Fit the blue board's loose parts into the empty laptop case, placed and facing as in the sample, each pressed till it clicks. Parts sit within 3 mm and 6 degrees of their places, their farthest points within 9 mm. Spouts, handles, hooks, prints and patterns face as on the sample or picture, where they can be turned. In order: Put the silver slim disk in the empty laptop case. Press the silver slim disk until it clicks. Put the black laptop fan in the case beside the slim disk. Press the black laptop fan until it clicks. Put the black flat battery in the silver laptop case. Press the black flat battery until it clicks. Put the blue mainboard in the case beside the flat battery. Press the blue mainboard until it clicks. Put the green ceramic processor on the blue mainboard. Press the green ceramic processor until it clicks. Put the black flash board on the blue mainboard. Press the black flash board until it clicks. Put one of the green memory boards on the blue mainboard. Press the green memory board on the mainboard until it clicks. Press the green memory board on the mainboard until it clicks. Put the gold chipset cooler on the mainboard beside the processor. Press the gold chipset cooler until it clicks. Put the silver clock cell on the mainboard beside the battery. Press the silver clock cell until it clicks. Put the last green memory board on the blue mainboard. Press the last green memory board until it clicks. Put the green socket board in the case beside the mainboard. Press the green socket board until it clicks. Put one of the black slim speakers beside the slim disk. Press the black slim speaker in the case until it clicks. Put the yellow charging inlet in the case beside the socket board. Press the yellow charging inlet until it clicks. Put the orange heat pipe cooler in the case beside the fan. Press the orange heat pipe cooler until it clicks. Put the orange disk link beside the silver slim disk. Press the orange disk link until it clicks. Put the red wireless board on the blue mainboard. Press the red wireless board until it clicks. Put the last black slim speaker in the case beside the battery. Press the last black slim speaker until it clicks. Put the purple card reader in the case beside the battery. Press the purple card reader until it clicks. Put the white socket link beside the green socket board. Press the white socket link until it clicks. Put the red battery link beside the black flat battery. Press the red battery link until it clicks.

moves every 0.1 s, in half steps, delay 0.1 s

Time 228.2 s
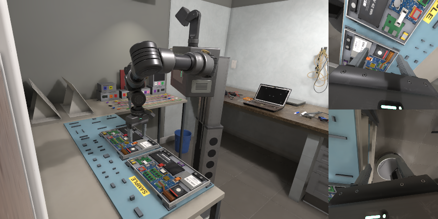C518 R445621616500600500551500586070e451523669 L474614466500600500436500423080e487511420

L532500437499492498500
L517500468e536510474
L506500490
hold
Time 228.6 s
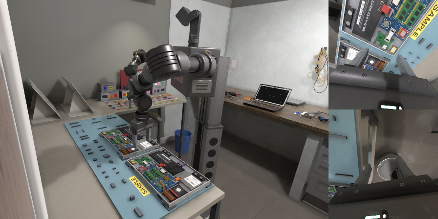C518 R445621616500600500551500586070e450523669 L481615455500600500440500420080e502513408

L499500498
hold
hold
hold
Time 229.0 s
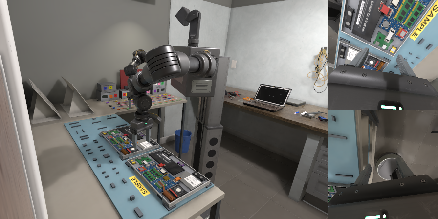C518 R445621616500600500551500586070e450523669 L480615454500600500440500420080e502514407

hold
hold
hold
hold
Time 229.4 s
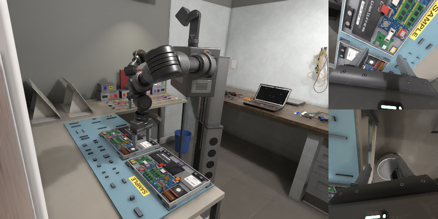C518 R445621616500600500551500586070e450523669 L480615454500600500440500420080e502514407

hold
hold
hold
hold
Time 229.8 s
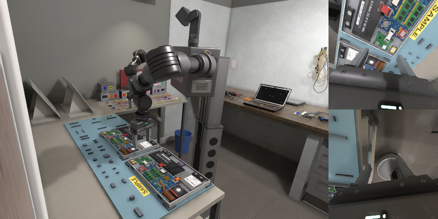C518 R445621616500600500551500586070e450523669 L480615454500600500440500420080e502514407

hold
hold
hold
hold
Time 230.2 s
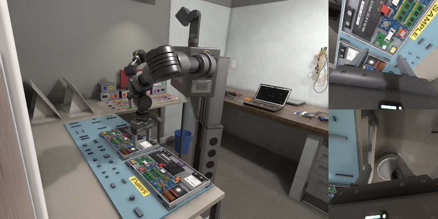C518 R445621616500600500551500586070e450523669 L480615454500600500440500420080e502514407

done
